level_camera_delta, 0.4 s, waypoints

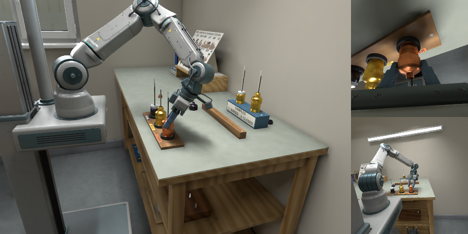R -19 357 794, -50 86 7, -13 0 -99, 46. Base. Camera 432, 1 39 92, 100 -2 0

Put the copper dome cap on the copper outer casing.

R499507501500610500490 B500500500
